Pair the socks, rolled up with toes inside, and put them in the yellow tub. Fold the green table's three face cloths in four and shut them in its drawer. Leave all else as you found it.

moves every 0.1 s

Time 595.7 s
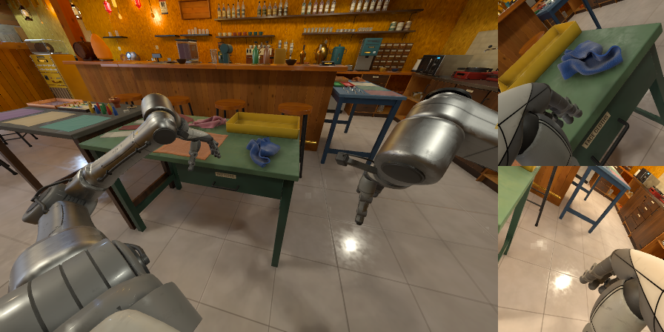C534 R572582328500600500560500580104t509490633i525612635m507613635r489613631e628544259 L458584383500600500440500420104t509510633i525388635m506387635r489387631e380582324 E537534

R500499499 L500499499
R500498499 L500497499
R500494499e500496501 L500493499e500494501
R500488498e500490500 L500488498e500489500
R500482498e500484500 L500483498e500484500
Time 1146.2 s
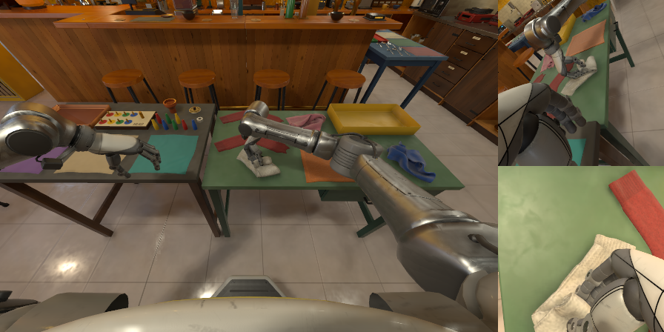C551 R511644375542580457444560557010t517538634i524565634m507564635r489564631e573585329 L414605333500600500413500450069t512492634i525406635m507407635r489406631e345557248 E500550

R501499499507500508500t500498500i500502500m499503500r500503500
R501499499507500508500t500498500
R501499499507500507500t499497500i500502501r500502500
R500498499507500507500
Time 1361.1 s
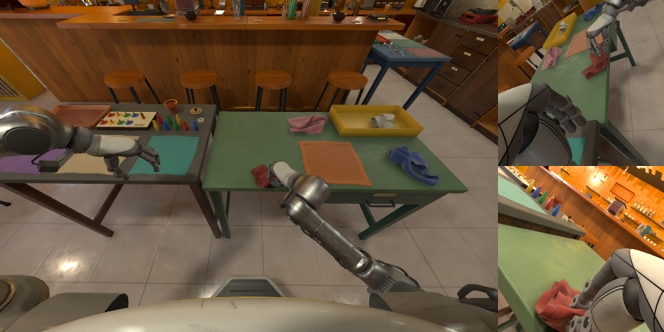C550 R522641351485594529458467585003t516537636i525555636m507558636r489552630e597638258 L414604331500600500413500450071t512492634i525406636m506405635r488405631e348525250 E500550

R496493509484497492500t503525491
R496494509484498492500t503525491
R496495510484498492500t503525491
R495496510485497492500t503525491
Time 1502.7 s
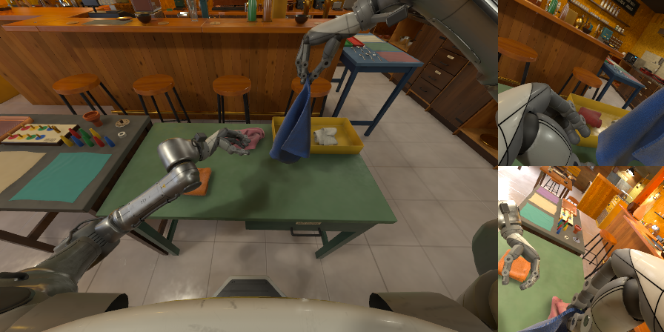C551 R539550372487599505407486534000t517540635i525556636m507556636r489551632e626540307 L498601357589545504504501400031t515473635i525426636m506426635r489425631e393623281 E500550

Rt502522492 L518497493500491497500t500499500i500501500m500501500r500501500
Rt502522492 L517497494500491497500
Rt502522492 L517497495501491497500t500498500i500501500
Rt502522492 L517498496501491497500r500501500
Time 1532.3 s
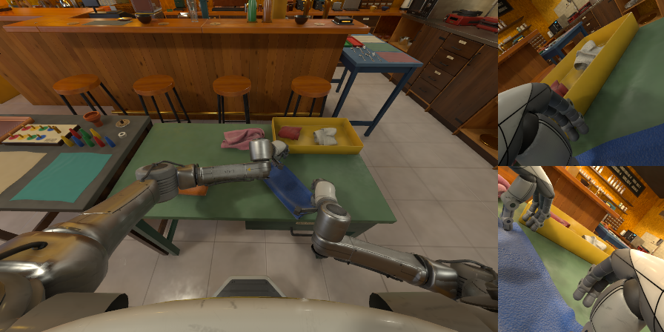C550 R565647335511594533531465588040t514523634i525579635m507580635r488580631e629616255 L537648383514597518437522425042t514479634i525420635m507420635r489420631e433603320 E500550

R507501490501503499500 L523502498500507499500
R507501490502503499500 L523502498500506499500
R507502490502503499500e503499493 L523502498500506499500e519494504
R507502490501503499500 L523502497501506499500e519494504
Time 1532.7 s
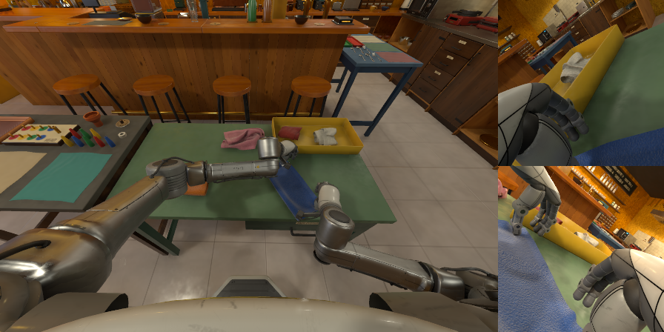C550 R567647332513593535535463586042t514522634i525579635m507580635r488580631e630616251 L547648383516597516431522431042t514479634i525420635m507420635r489420631e440600323 E500550

R506502491501503499500 L523502497501506499500
R505502491501503499500 L523502497500506499500t500499500
R505502491501503499500 L523502497500506499500
R506501492501503499500 L523502496501506499500
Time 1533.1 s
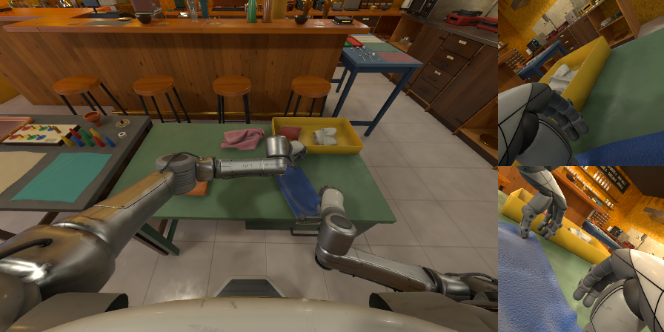C550 R570647328515592535538462584041t514522634i525579635m507580635r488580631e630616248 L557648382517597515425523438042t514478634i525420635m507420635r489420631e448597324 E500550

R506501492501503499500 L523501495501506499500
R506502492501503499500 L523501496500506499500
R505502493501502499500 L523502496500506499500
R505502493501502499500 L522502496500506499500
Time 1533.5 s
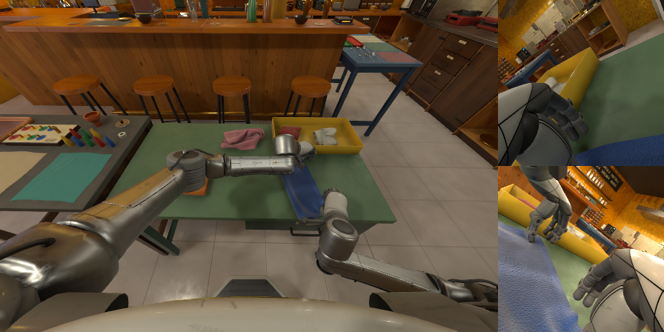C550 R572647326517592536541460582041t514522634i525579635m507580635r488580631e630616245 L566648380519597513420523445041t514478634i525420635m507420635r489420631e456594325 E500550

R505502493501503499500 L523502495500505499500
R505501494502503499500 L523501494500505499500
R505502495501503498500 L521501495501505499500
R504502495501502498500t499493501 L517502495501505499500
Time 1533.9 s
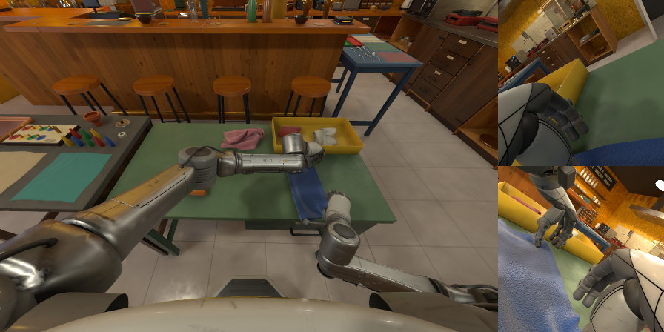C550 R574647324520591537544458579042t514522634i525579635m507580635r488580631e630617243 L575648378520597512416523451041t514478634i525420635m507420635r489420631e464590324 E500550

R503502496 L513502496500504499500e515492500
R503502497501501499500 L510501497e512491500
L506501498500501499500e508495500
Lt500500501e504499499
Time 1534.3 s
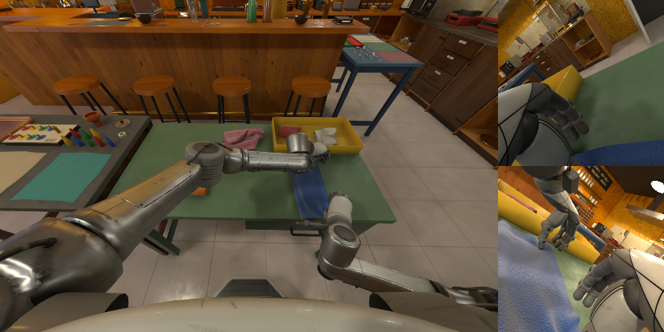C550 R575647323521590537545457578041t514522634i525579635m507580635r488580631e630617242 L579648377520597511414523454041t514478634i525420635m507420635r489420631e469586325 E500550

R500502499
hold
Rt498491501i500501500m500501500r500501500
R500499500 L500498499
R500494500500499500500t498490501i500501500m500501500r500501500e503496505 L500493499
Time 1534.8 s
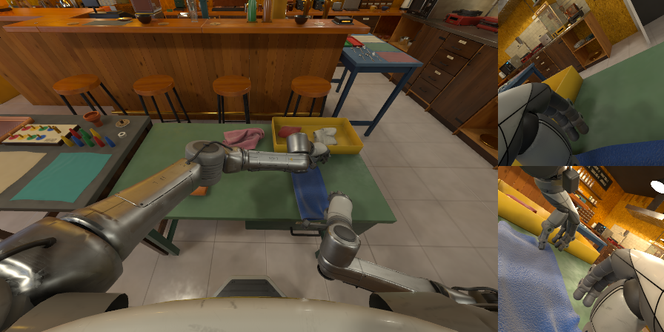C550 R575646323521590537545457578043t514521634i525580635m507580635r488581631e630617242 L579648377521597511414523455041t514478635i525420635m507420635r489420631e469586325 E500550

R499490501500498499500t498489500i500502500m500502500r500502500e505494506 L500486499
R498486500501497499500t499493500i500501500m500501500r500501500e505493506 L499480499t500500499
R496485497502495498500t499494499i500504500m500504500r500504500 L495475499500499500500
R493487494504492498500t500501499i500504500m500504500r500504500 L491473498500497500500
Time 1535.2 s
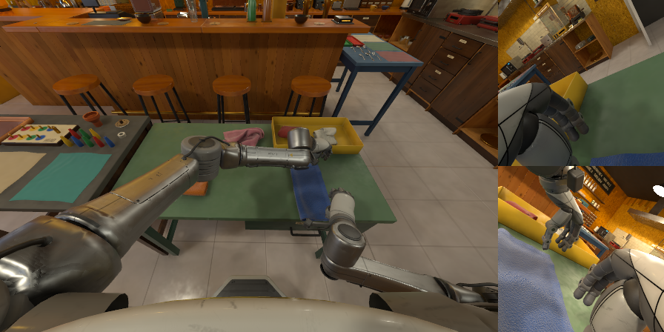C551 R574642322520590539541456580055t512511635i525582635m507582635r488583631e632614243 L579641377521597511414524454041t514478634i525420635m507420635r489420631e466583327 E500550

R490490491505489498500i500506500m500506500r500506500 L486474498500496500500
R488493489505488498500m500503500 L481477499500495500500
R487497489506489498500t500499500i500504500m500504500r500504500 L477481499499495500500
R488501491506491498500t500501500i500501500m500501500r500501500 L475485499499495501500
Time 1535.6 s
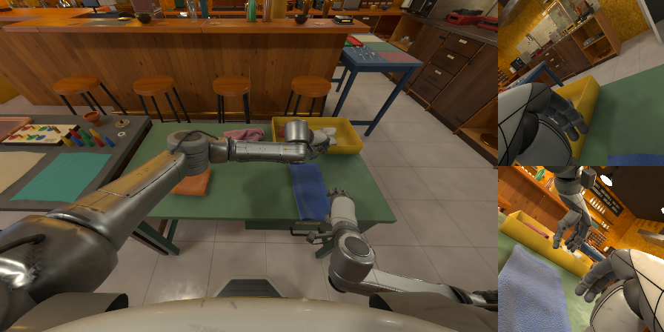C551 R570638319516586548527449582059t512513634i525588635m507588635r488589631e635610240 L572631377520597513418524448041t514478634i525420635m507420635r489420631e457581330 E500550

R489506493507492499500t500498500i500503500m500504500r500503500 L473489499499496501500
R489509494507492499500t500499500i500501500m500501500r500501500 L471491499500496501500e474496504
R489512494507492499500t499496500i500504500m500504500r500504500 L468492499500495501500e472497503
R490514494506492499500t500499500i500501500m499500500r500501500 L466493499499495501500e471498502
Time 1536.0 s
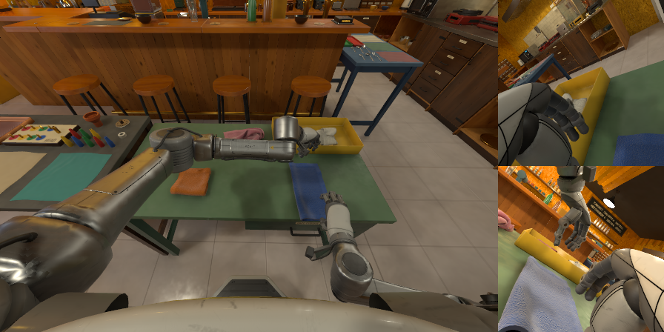C551 R566642317512580558517441579063t512511634i525591635m507591635r488591631e636609236 L560628377518597514421523443041t514478634i525420635m507420635r489420631e445580331 E500550

R492514495506492499500t499497500i500504500m500503500r500504500 L466493500499495500500e471499501
R494514495506492499500t500499500i500501500m500501500r500501500 L466493500499495500500
R497512496506493499500t499497500i500503500m500504500r500503500 L467493500499495501500
R499512496505494500500t500499500i500501500m500501500r501500500e504494503 L468493500499495501500
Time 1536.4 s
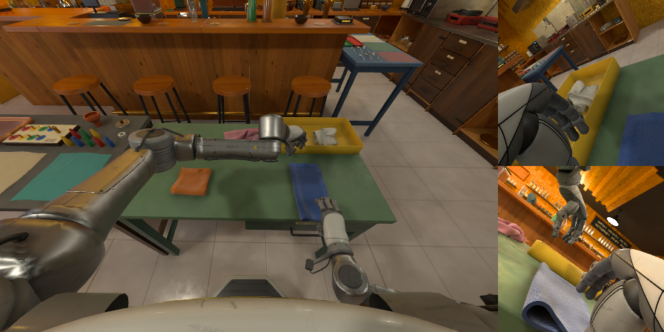C551 R563648316507575566507434574068t512509634i525593635m507593635r488594631e638607234 L546625378517598514425522437041t514478634i525420635m507420635r489420631e433580331 E500550

R500511496504496500500t500497500i500502500m500502500r500502500 L468493501499494501500
R500511497504496500500 L468493502499494501500
R500511497504497500500 L468492503499494501500
R500510497503497500500i500501500m500501500r500501500 L469492503499494501500
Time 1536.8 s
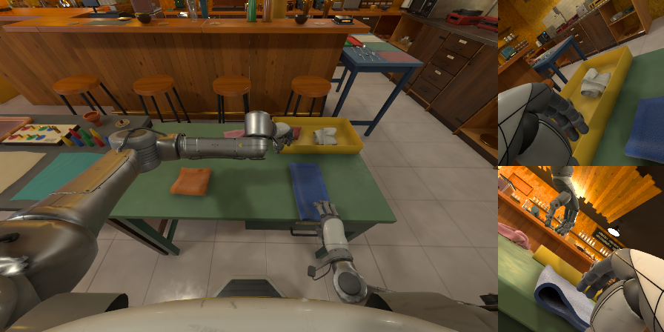C551 R563652315503570571503429570073t511506634i525595635m506595635r488596631e639606235 L533622379515598514431520431041t514478634i525420635m507420635r489420631e422580330 E500550

R500510497503497499500 L469494503499494501500e479492498
R500509498503497499500 L468494502499494501500e478492497
R499508499503498500500 L468494502499494502500
R499506499 L467494502498493502500
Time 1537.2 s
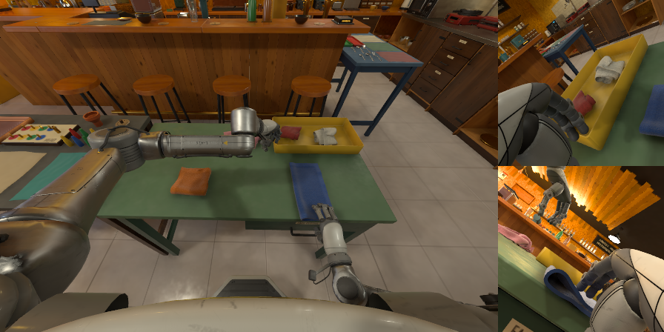C551 R563656315500567574500426567074t511506634i525596635m506596635r488596631e638606235 L521620380512598514437518424041t514478634i525420635m507420635r489420631e413577328 E500550

R500506499501500500500 L467495502498493501500
R500505499 L467495501498493501500
R499504500501500500500 L468495500499493501500
R499504500i500499500 L469496501499493501500
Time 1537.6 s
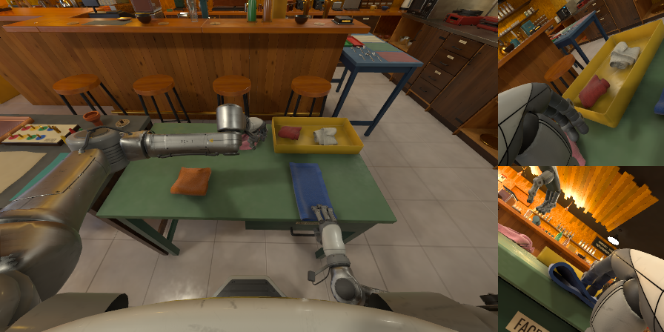C551 R564659315500566575500425566074t511506634i525597635m506597635r488596631e638607235 L507618381509599513445516418041t514478634i525420635m507420635r489420631e404576325 E500550

R499505499504500500500m500499500 L470498501499493501500e481494493
R499505497509500500500t500501500i500498500r500499500 L471499502498493501500
R500506496512500500500t500503500m500499500r500496500 L472499502498494501500
R500506495513500500500t500508500i500494501m500497500r500494500 L473499502498494501500
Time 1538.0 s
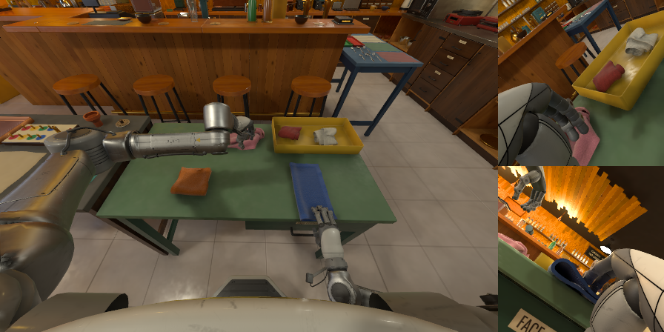C551 R564660314500557582500418557075t511507634i525598635m507598635r488596631e635610234 L495618382507599511453513413041t514478634i525420635m507420635r489420631e396574322 E500550

R499505495513500500500t500501500i500496500r500498500 L473499501499494501500
R499505494513500499500t500501500i500497500m500499500r500497500 L474499500499494501500
R499504494514500500500t500506500i499494500m500497500r500495500 L474500500499494501500
R499503495514500500500t500501500i500497500r500498500 L474500500499493501500
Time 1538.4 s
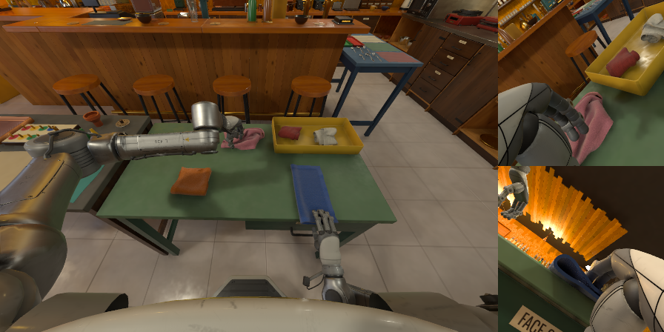C551 R564661313500540592500408540070t512511634i525596635m507597635r488595631e631616234 L484618383505599510461511409041t514478634i525420635m507420635r489420631e389573319 E500550

R499503496513500500500i500494500m500495500r500496500 L474499500499493500500
R500503496513500500500t500499500i500494500m500495500r500496500 L474499500499493500500e486494492
R500502496513500500500m500495500 L476500499499494501500
R500501497511500500500t500501500i500495500m500495500r500496500 L480499499499495501500
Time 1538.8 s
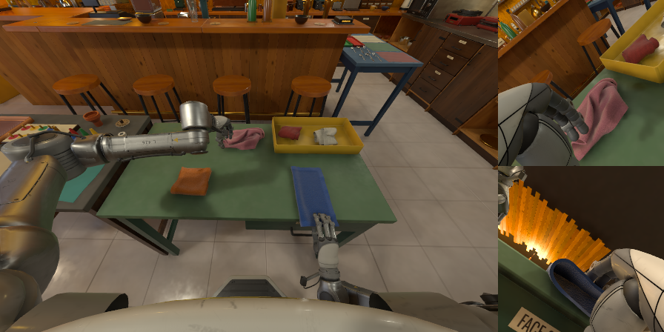C551 R564661312500522598500402522065t512512634i525593635m507594636r488593632e626621235 L474618383504599509470510405041t514478634i525420635m507420635r489420631e384571315 E500550

R500501497508500500500i500498500m500499500r500496500 L485499499499496500500
R500501498506500500500t500506499i500496500m500498499r500495500 L489499499500497500500
R500501498t500501500i500497500m500497500r500498500 L494499499
Rt500502500m500498500r500496500 L497499499
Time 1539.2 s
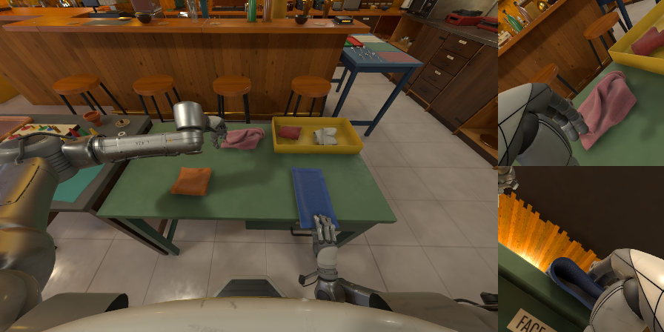C551 R564661312500513599500401513060t513515634i525592635m507592635r488591632e624623236 L469618383503600509474510404041t514478634i525420635m507420635r489420631e381571313 E500550

Rt500498500m500497500r500499500
Ri499496500m500496499r500498499
Rm500495499
Ri499495500
Rm500495500 L501499499
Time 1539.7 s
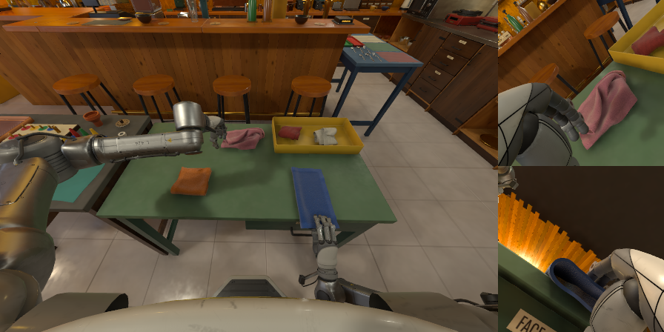C551 R564661312500513599500401513061t513513634i525591635m507591635r488591631e624623236 L469618383503600509474509404041t514478634i525420635m507420635r489420631e381571313 E500550

Ri500495500m500495500r501497500
Ri500495500m500495500
Ri500494500m500495499
Rm500494499r500497500
hold
R499500498500500500500t500502500i500498500m500498500r500496500
R499499498501500500500t500505500i500497500r500494500
R499497498t500500501i500499500m500499500r500499500e499500504
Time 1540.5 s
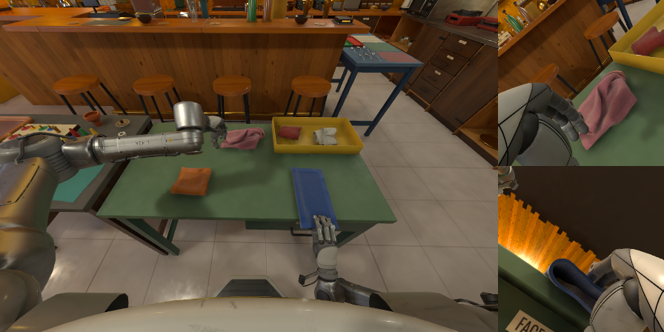C551 R564660311500512599500401512059t513515634i525590635m507590636r489589631e624623236 L469618383503600509474509404041t514478634i525420635m507420635r489420631e381571313 E500550

R499496498501500500500t500502500i500496500m500495500r500497500
R499496497502501500500t501504500i500495500m500495500r500495500
R499496497t501504500i500495500m500495500
R499496498502500500500t501504500i500495500m500494500r500495500
